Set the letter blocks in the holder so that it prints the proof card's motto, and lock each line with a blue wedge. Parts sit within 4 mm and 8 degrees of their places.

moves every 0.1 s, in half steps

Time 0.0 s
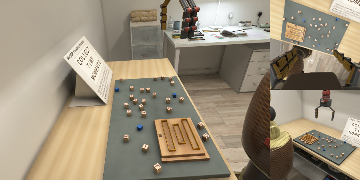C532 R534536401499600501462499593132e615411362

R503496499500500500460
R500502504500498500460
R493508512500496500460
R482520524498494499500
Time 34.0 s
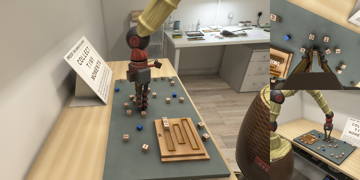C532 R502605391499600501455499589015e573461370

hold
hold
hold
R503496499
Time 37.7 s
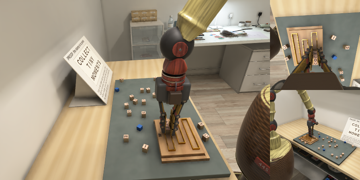C532 R523600351498600500400498497015e590448350

hold
hold
R502498501500500500510
R502498501500500500508
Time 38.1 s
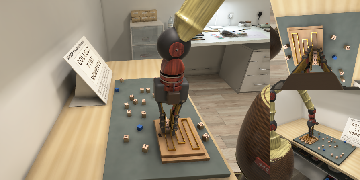C532 R523600351500600500400500497014e589449350

hold
hold
hold
hold
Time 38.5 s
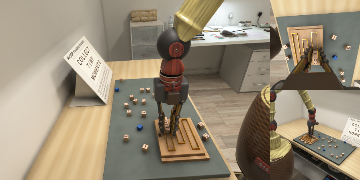C532 R523600351500600500400500497023e589449350

R503494499
R503476499
R501460503500500500505
R495464513500506500500
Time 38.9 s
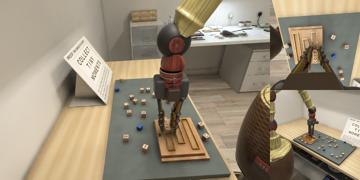C532 R523596351500600500400500497023e591447350

R489480524500514500500
R479490543500524500500
R467490560500534500500
R460488578500544500500
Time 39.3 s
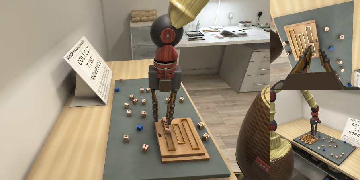C532 R519593359500600500401500514028e590447354

R453486590502550501500
R452490597502552501500
R453496595502554501500
R451502594502554501500
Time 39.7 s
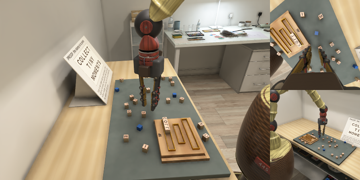C532 R509592379500600500413500549028e584451362

R451506594502554501500
R452514592502554501500
R453516590502552501500
R458518582502546501500
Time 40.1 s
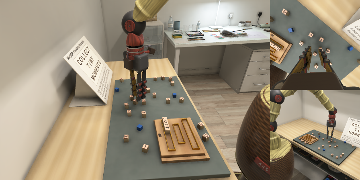C532 R498595399500600499438500578028e575459373

R464516569502540501500
R475510550502530501500
R484506533502520501500
R494502515
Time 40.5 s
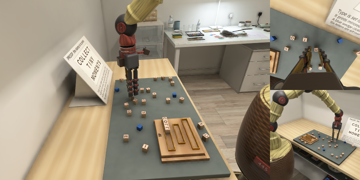C532 R492598411500600499458501591028e570465379

R500498504
hold
R501496498502500501500
hold
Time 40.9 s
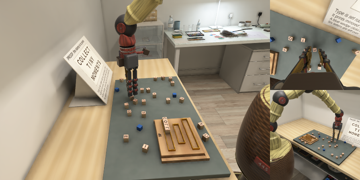C532 R492598411500600500458500591028e569466379

hold
R503496499500500500496
hold
hold
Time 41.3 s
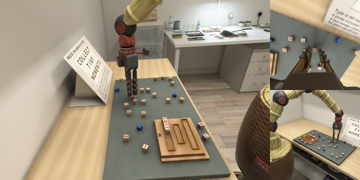C532 R491599411500600500459500591024e569466379

hold
hold
R504502497500494500500
R504510497500490500500
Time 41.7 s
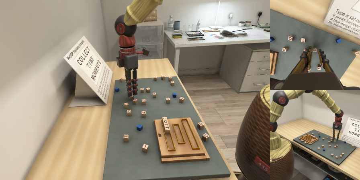C532 R492599411500600500456500590024e569466379

R503522499
R503528499
R503524499
R501510498501500503500
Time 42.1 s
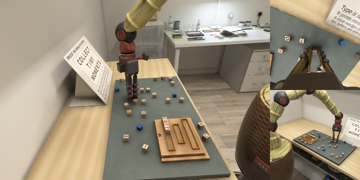C532 R491605411500600500455500589024e567469380

R503500499
hold
R503496499
R501496498500500500476
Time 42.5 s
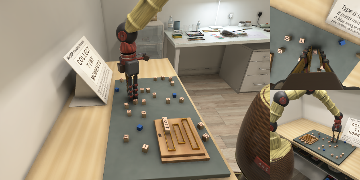C532 R492605411499600501454499589024e567469380

hold
hold
hold
hold
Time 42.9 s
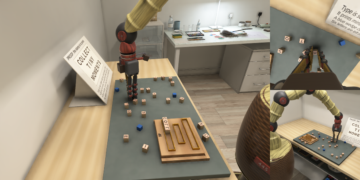C532 R491605411499600500454499589015e567469380

hold
hold
hold
hold
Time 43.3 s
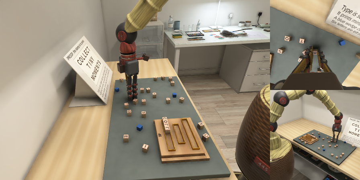C532 R491605411499600500454499589015e567469380

hold
R503472499
R504450497500498500500
R509450487500494500500
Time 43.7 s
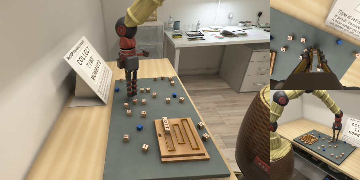C532 R492599411499600501454499589015e569466379

R518472471500486500500
R528482449500476500500
R536478431500468500500
R546470411498458499500
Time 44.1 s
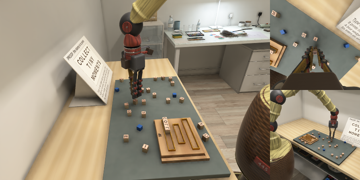C532 R497595399499600501438499578015e574460374

R553466399498452499500
R557472392499450497500
R558480390500448500500
R557488392501448503500
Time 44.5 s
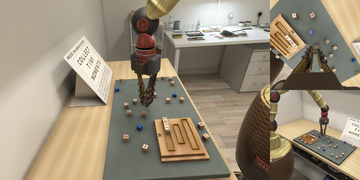C532 R509590377498600501414498551015e584451362

R557494392502448508500
R556498394503448511500
R556502394502450513500
R549506406501454514500
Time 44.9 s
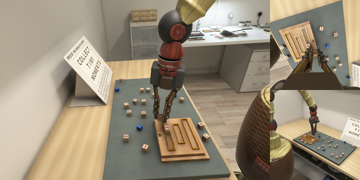C532 R520591355489599503402489516015e596445352

R541506420500462513500
R530506441498472512500
R519504460498480512500
R510502482
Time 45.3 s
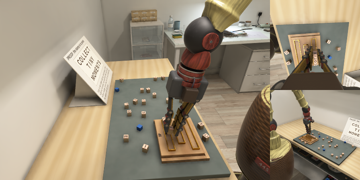C532 R525593343480598500402480497015e603442347

R503498495
R500498500500500500500
hold
hold
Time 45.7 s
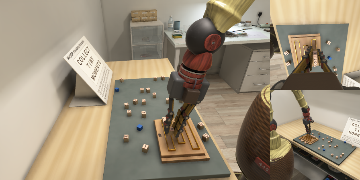C532 R525593343480598500402480497015e603442347

R503508511
R502518517
R500522516
R500514509
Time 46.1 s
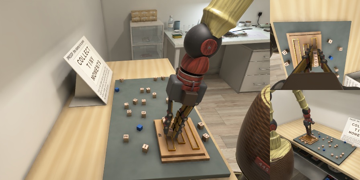C532 R525597346480598500402480497015e601444348

R502510505
R501506503
R499506502500500491500
R497504501502500480500
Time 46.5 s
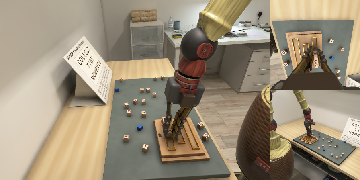C532 R525598346484599500401484497015e598445348

R496504503500500475500
R495502504499500477500
R497500505500500484500
R500498504500500491500
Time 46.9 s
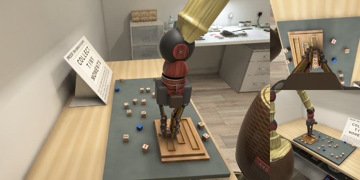C532 R524600347499600500400499497015e590448348

hold
hold
R502498501502500501510
R502498501500500500508
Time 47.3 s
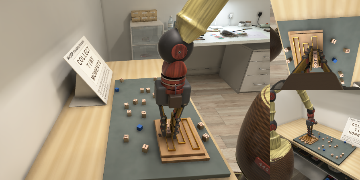C532 R524600347499600501400499497015e589449348

hold
hold
hold
hold
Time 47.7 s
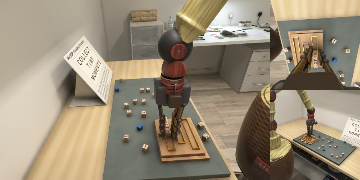C532 R524600347500600500400500497023e589449348

R502494501
R502476501
R504460500500502500505
R512464500502510501500
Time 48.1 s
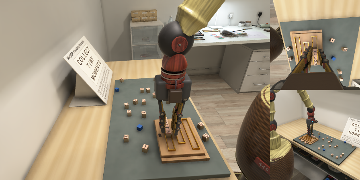C532 R524595347499600500400499498023e592447348

R523482499500520500500
R537490500500534500500
R549490502500548500500
R564490501500562500500
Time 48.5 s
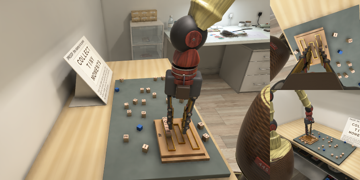C532 R532593347499600500403499526028e598444348

R575492500500572500500
R580498500500576500500
R578502499501574498500
R568504501499566497500
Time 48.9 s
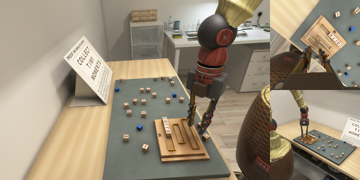C532 R548593347499600501430499572028e609440348

R557504499498556499500
R543506501500542500500
R530506500501528498500
R515504501501514498500
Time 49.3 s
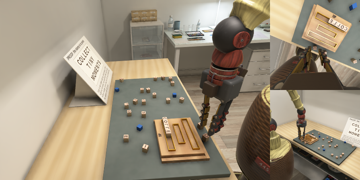C532 R556595347499600500452499588028e614439348

hold
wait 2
R502496501
hold
R501496503
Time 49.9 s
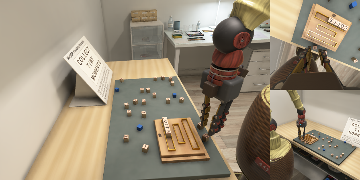C532 R556595347500600501453499588028e614439348

hold
hold
hold
R502504501500502500500
R502514501
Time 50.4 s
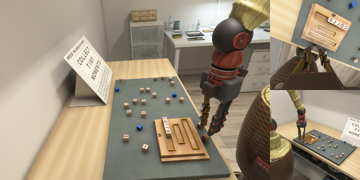C532 R556596347500600501453499588028e614439348

R502526501
R503536499
R503534499
R502526501
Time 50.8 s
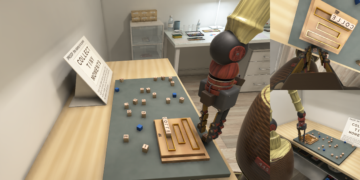C532 R556603347500600501453499588028e607442348

R504516502
R504510502
hold
hold
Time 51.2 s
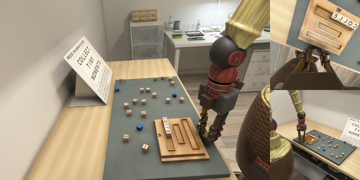C532 R556605347500600501453499588028e605444348

R500496500499500502472
hold
hold
hold
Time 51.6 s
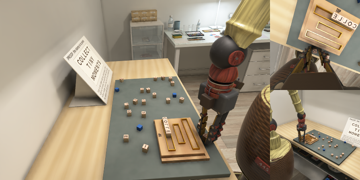C532 R556605347499600500453499588028e605444348

hold
hold
hold
hold
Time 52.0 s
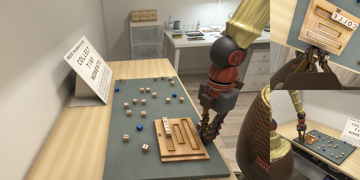C532 R556605347499600500453499588015e605444348

hold
hold
hold
hold
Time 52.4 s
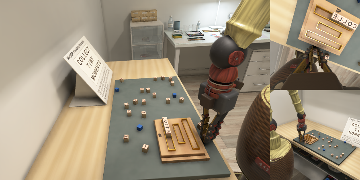C532 R556605347499600500453499588015e605444348

hold
hold
R502470501
R502442501500502500500
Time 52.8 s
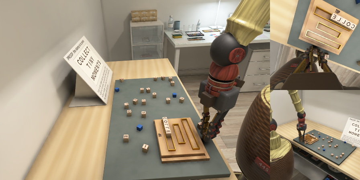C532 R555602347499600500453499589015e607443348

R496428500500512500500
R490440497501524498500
R476464494499542497500
R464486491500558500500
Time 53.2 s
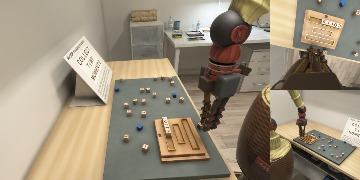C532 R552591346500600500474500597015e615438348

R456498489500576500500
R451498489499586502500
R449498488499592502500
R449498488500594500500
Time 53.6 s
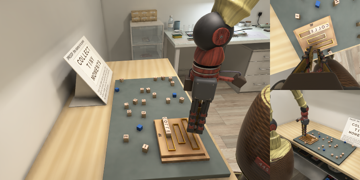C532 R542592344500600500536500593015e607440347

R449496488505594498500
R448496487509594496500
R450498487509592491500
R450498487508590490500
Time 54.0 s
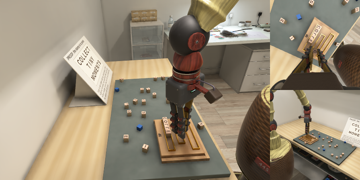C532 R531592341506600504586493551015e597444345

R456496489506582489500
R464496491504570489500
R476500494502552488500
R484502496501534489500
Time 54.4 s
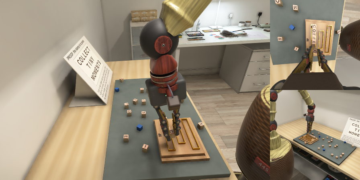C532 R523592339517599502598483508015e586449344

R492502498499518493500
hold
hold
hold
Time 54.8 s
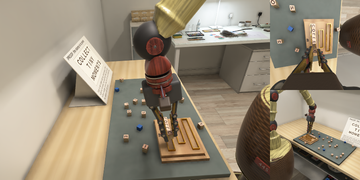C532 R523592339519598500598481503015e584450345

hold
hold
hold
R503498499
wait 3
R500508509500502500500
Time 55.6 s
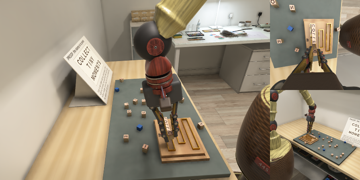C532 R523593339519598500598481503015e584450344

R498520517
R500522516
R501516510
R504510505
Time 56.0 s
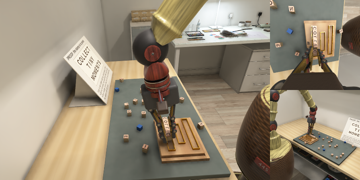C532 R522597342519598500598481502015e581452346

R505508503501500503500
R506506501501500510500
R506504501501500519500
R508502502500500525500
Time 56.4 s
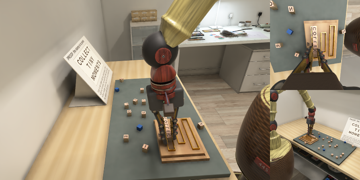C532 R523599342510599501599490502015e583451346

R507500504498500524500
R504500505499500518500
R502500505500500509500
hold
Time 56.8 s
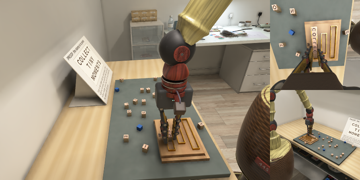C532 R524599343499600500600501502015e589449346

hold
R502498501500500500510
R502498501499500502508
hold
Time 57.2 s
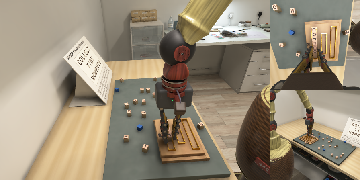C532 R524600343499600500600501502016e590449346

hold
R502498501
hold
R502494501
R502476501
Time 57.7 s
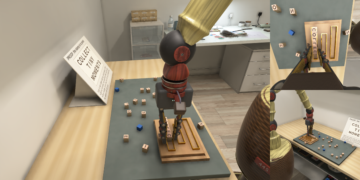C532 R524600343499600500600501502023e590449346

R501460503500500500509
R500464513500492500500
R500482530501482498500
R494490552500466500500
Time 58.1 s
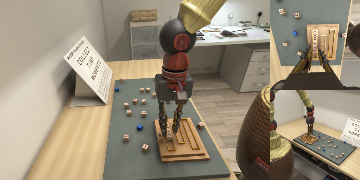C532 R524594346499600500600501508023e593446348

R490488572500454500500
R489484592500442500500
R488484605502432501500
R488488614502426501500
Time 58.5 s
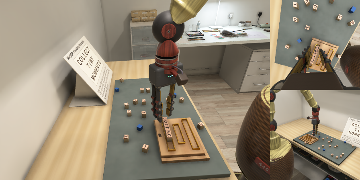C532 R521592364499600499588501547032e593446355

R488492614502426501500
R488498614503426499500
R487502611503426499500
R487508611502426501500
